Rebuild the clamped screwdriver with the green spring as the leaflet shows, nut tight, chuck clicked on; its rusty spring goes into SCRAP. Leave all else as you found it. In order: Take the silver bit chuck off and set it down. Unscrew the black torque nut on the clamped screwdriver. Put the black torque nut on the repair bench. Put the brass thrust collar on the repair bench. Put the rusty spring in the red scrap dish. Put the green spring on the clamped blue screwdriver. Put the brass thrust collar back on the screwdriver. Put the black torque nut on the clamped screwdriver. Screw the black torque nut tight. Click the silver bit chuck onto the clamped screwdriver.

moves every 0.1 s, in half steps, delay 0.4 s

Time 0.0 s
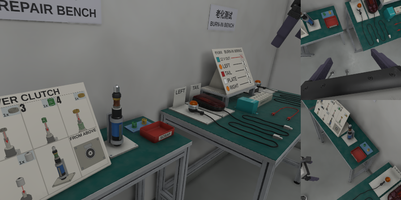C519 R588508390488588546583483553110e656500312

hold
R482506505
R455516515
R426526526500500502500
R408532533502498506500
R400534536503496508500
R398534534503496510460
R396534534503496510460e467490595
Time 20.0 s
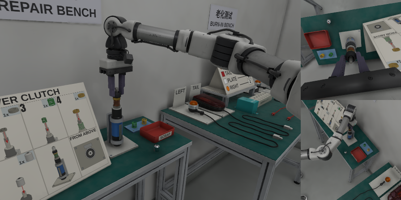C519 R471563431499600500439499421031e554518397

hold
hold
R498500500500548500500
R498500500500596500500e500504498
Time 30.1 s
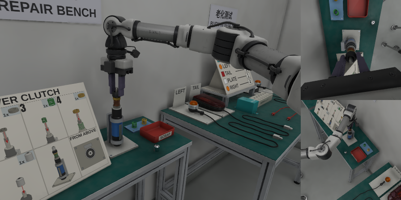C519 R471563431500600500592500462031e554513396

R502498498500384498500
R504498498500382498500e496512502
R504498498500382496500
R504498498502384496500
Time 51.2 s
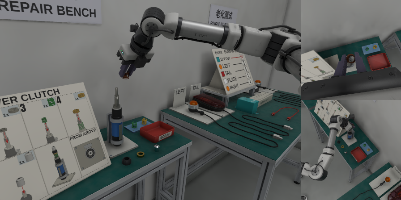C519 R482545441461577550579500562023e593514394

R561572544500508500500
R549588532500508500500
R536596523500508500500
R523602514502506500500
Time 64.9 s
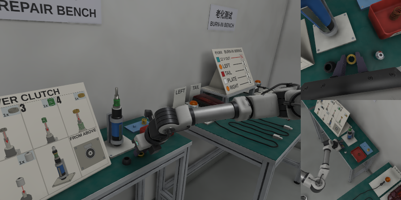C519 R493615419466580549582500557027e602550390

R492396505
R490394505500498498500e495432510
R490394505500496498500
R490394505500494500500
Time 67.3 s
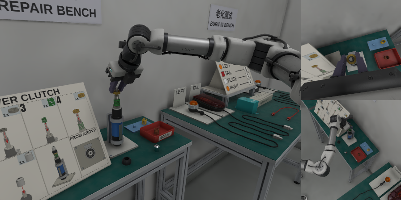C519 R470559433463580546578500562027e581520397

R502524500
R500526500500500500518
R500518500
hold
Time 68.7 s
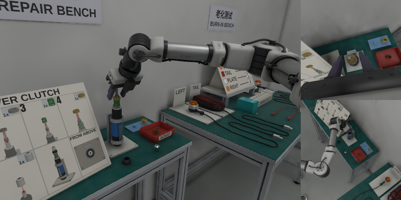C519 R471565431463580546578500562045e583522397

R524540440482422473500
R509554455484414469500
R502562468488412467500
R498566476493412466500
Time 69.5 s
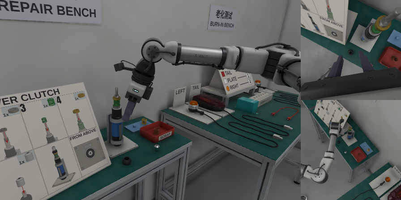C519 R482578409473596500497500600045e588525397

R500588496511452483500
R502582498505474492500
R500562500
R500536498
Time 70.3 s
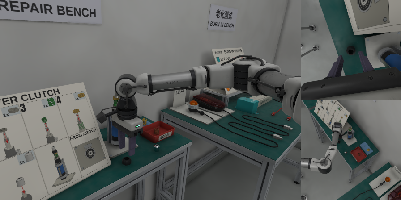C519 R483607406500600499433501574045e572534399

R500538502
R500544500
R500536500
R500522500
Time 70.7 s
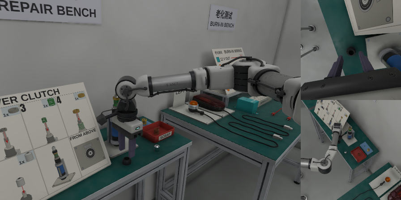C519 R483608406500600500433500575045e572535399

hold
hold
R500500500500500500460
R500500500500500500460
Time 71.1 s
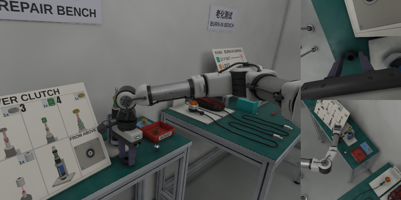C519 R483616406500600500433501575045e571538399

R500500500500500500460
hold
R500500500500500500464
hold
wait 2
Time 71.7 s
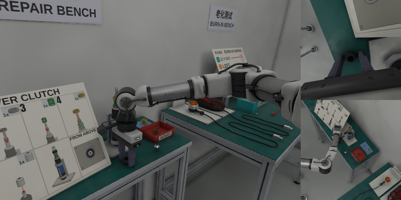C519 R483616406500600500433500575031e571538399

R500468500
R500432500
R498406504
R496394504
R496390506
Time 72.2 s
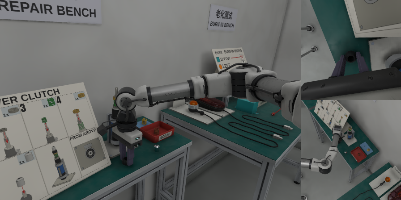C519 R483614406500600500433500575030e571537399

R497388508
R495388510500498500500
R495390510500490500500
R495400508500460500500
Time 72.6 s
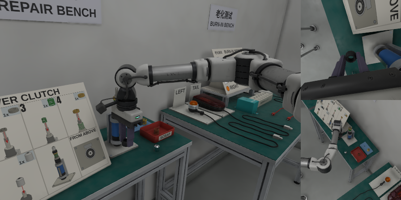C519 R482592407500600500433500574030e572526399

R495412508500430500500
R495422508500414498500
R495428510500408498500
R493434517500404500500
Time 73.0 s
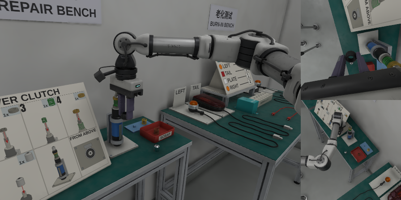C519 R481569409500600500424500565030e571515397

R488440527500404500500
R481450540500404500500
R476462550502404500500
R473476562502408500500
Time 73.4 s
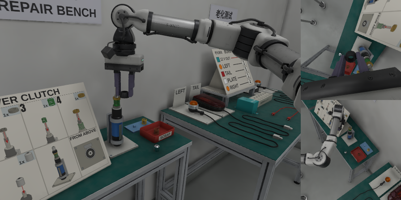C519 R480553411500600500400500504030e568510396

R471492568502416500500
R474516560502444500500
R481538544502476500500
R490552525502492500500
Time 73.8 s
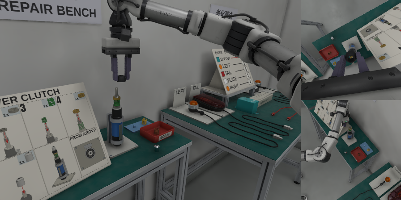C519 R475544421500600500421500438030e559508395

R495558508
R500556502
R500550500
R500530500
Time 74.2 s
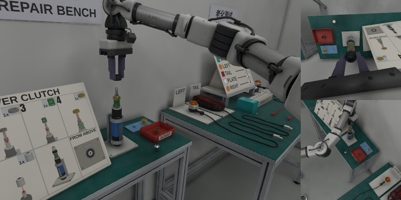C519 R471551431500600500440500420030e552512395

hold
R502500500
hold
hold
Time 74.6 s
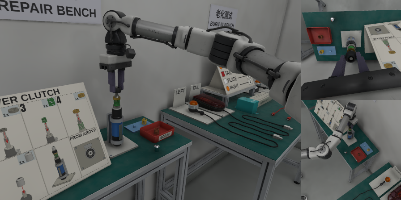C519 R471561431500600500440500420030e553517396

R500502498
R500506496
R502510498
R502512500
R500508500
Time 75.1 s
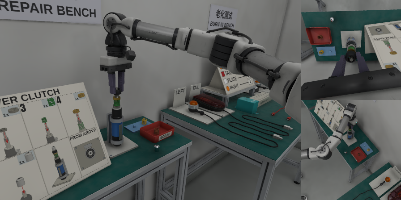C519 R471561431500600500440500420030e554517396

hold
hold
R500504500500550500500
R500504502500598500500
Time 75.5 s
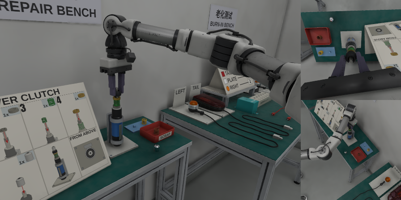C519 R471562431500600500440500420031e554518397

R500504502500618500500
R502504502500620500500
R502504502500620500500
R502504502500620502500e504504502
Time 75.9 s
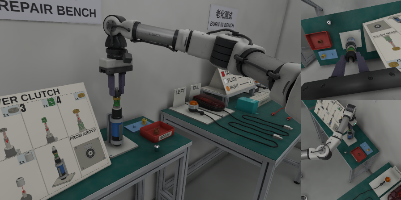C519 R471563431500600500417500445030e554517396

R504504502500620502500
R504504502500620500500
R504502502500620500500
R504502500500620500500
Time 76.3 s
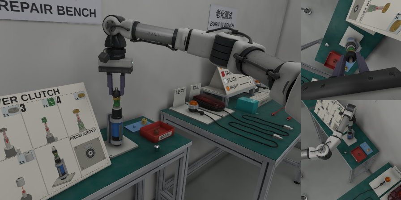C519 R471563431500600500404500529030e554517396

R506502500500620500500
R506502500500620500500
R506502500500620500500
R506502498500620498500
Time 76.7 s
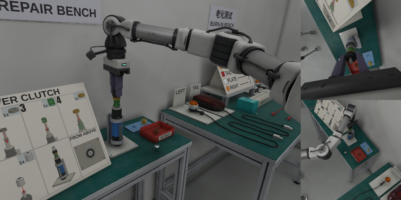C519 R471563431500600500461500592030e554516396

R506502498500620498500
R506502498500620498500
R506502496500620498500
R506502496500620500500e502502502
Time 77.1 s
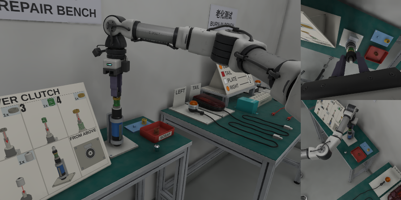C519 R471563431499600500546500589030e554514396

R504502496498620500500
R504502496498620500500
R504502496498620500500
R502502496498620500500
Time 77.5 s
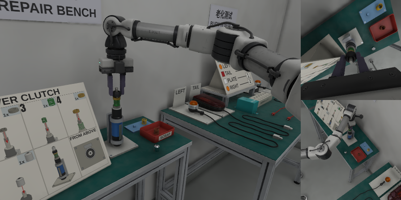C519 R471563431500600501598500521030e554513396

R502502498498618502500
R502502498500610502511
R502502498500572500500
hold
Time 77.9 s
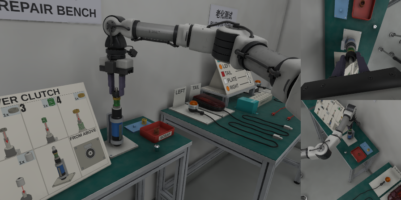C519 R471563431500600500578500438030e554512395

hold
hold
hold
R500498500500452500500
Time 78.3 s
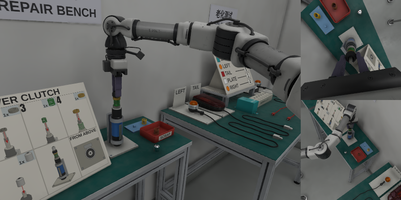C519 R471563431500600500536500407041e554510395

R500498500500404500500
R500500500500384500500
R500502500500384498500
R500500500500384498500
R500500500498382500500
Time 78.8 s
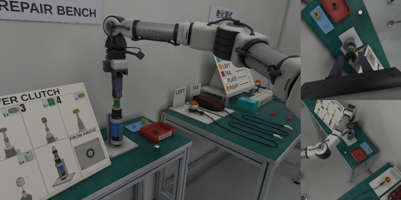C519 R471563431500600500557500418041e554511395

R500500500500382500500
R500500500500382500500
R500500500500382500500
R500500500500384498500
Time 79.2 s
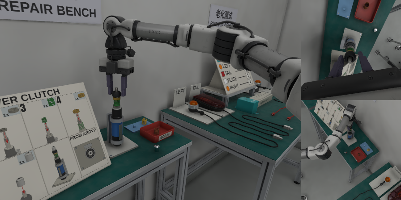C519 R471563431500600500600500490041e554513396

R500500500500384498500
R498500500500382500500
R500500500500382500500
R500498500500382500500
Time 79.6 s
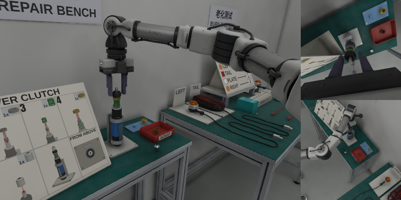C519 R471563431500600500571500570041e554514396

R500500500500382500500
R500500500500384498500
R500500500500384498500
R500500500498382498500
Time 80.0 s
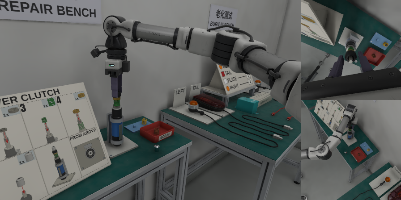C519 R471563431500600500492500600041e554515396

R500500500498382500500
R500500500500382500500
R500500500500384500500
R500500500500384498500
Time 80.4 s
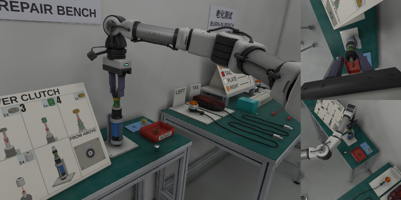C519 R471563431500600500419500558041e554516396

R500500500500382498500
R500500500500390500460
R500500500500432500500
R500500500500474500500
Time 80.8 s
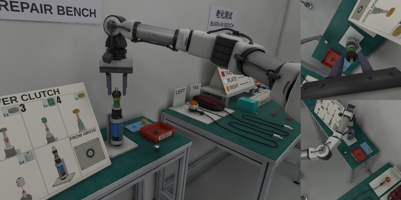C519 R471563431500600500403500476041e554517397

hold
hold
hold
hold
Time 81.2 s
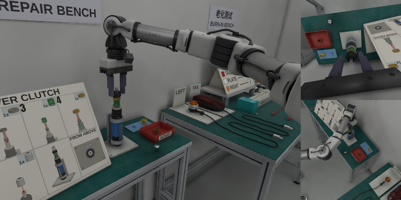C519 R471563431500600500436500423035e554518397

hold
R500500500500550500500
R500500500500598500500
R500500502500616500500e498504500
R500500502500616500500
R502500502502618502500
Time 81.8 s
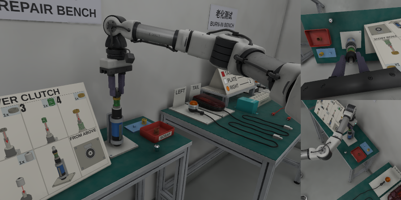C519 R471563431500600500434500425030e554517397

R502500502502618502500
R502500502500618500500
R502500502500618500500
R504500502500618502500
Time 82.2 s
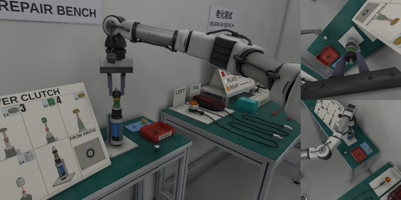C519 R471563431500600500400500500030e554518397

R504500502500618500500
R506500502502618500500
R506500500502618500500
R506500500500618500500
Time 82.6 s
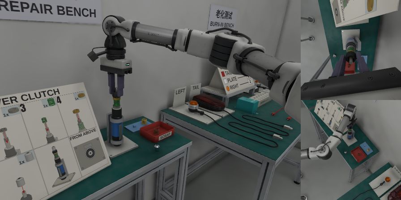C519 R471563431500600500436500577030e554516396

R506500500500618498500
R506500498500618498500
R506500498500616498500
R506500498498616498500
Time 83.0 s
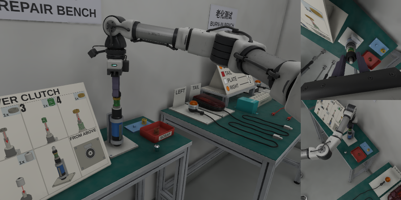C519 R471563431499600500518500598030e554515396

R506500498498618500500
R506500496500618500500e504496500
R504500496500618500500
R504500496498618500500
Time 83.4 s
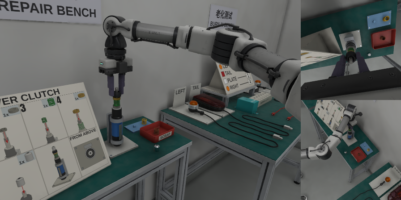C519 R471563431500600500586500550030e554513396

R504500496498616500500
R502500496500616502500
R502500498500610502511
R502500498500570500500
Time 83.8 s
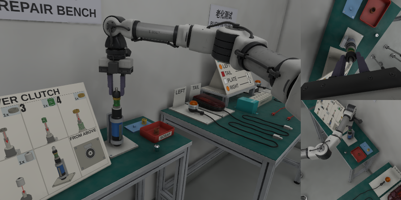C519 R471563431500600501594500466030e554512396

R502500498500526500500
hold
hold
hold
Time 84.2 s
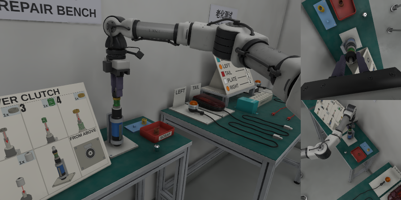C519 R471563431500600500540500408030e554510395

hold
hold
R498500500500450500500
R498500500500402500500
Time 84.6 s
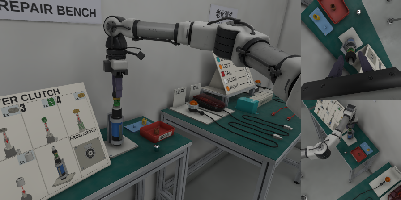C519 R471563431500600500536500407041e554510395

R500500500500384500500
R502500500500384498500
R500500500500384498500
R498500498500382500500
R500500500500382500500
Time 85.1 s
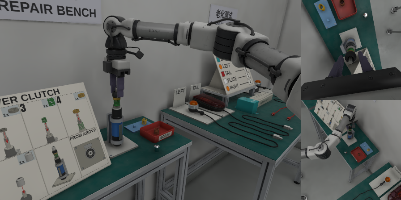C519 R471563431500600500574500432041e555511395

R502500500500382498500
R500500500500382498500
R498500500500384500500
R500500500498384500500
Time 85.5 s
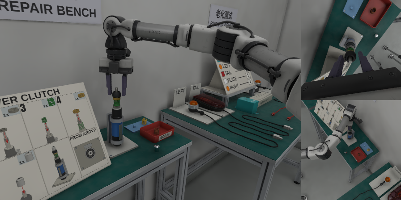C519 R471563431500600500599500513041e555513396

R500500500500382498500
R500500500500382500500
R500500500500382500500
R500500500500384500500
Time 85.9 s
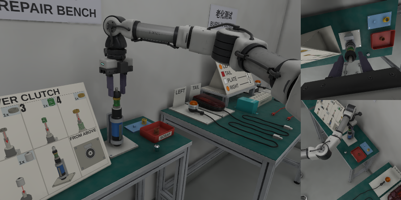C519 R471563431500600500555500584041e554514396

R498500500500384498500
R500500500500382498500
R500500500500382500500
R502500500500382500500
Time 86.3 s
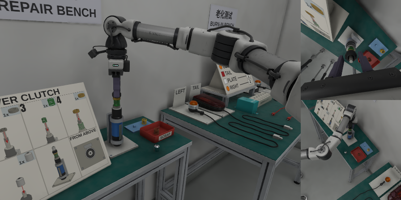C519 R471563431500600500471500596041e554516396

R500500500500382498500
R500500500500384498500
R500500500500384498500
R500500500500382500500
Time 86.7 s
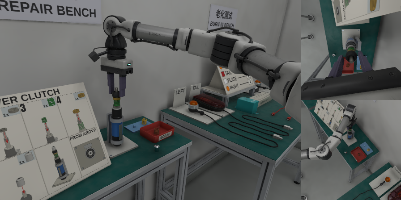C519 R471563431500600500408500539041e554517396

R500500500498390500460
R500500500500432498500
R498500500500474500500
R500500500500496500500
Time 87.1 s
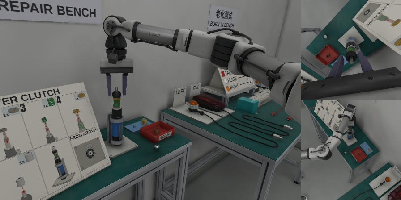C519 R471563431500600500411500455041e554517397

hold
hold
R500500500
hold
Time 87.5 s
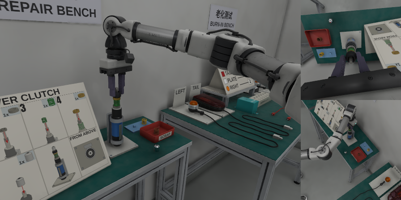C519 R471563431500600500437500422031e554518397

hold
R500500500500548500500
R500500500500596500500e500504500
R500500500500616500500
R500500502500618500500
R502500502500618502500
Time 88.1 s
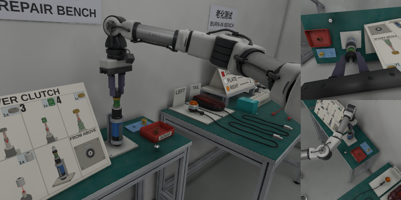C519 R471563431500600500434500425030e554517397

R502500502502618502500
R502500502502618500500
R502500502500618500500
R504500502500618500500
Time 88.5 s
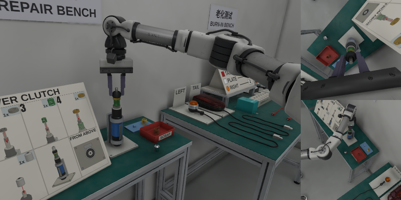C519 R471563431500600499400500500030e554517396

R504500502502618500500
R504500500502618500500
R506500500502618500500
R506500500502616500500e504502502
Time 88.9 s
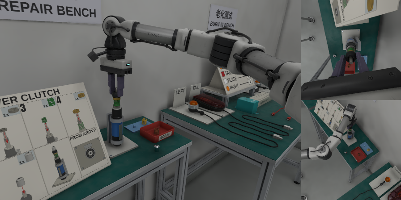C519 R471563431500600499436501577030e553516396

R506500500500616500500
R506500498500618500500
R506500498500618498500
R506500498500618498500
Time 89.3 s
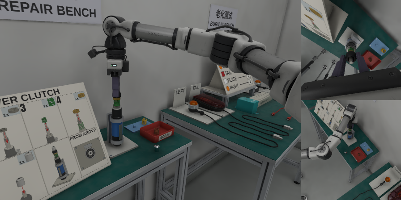C519 R471563431499600500518500598030e554516396

R506500498498618500500
R504500498498618500500
R504500496498618500500
R504500496498616500500
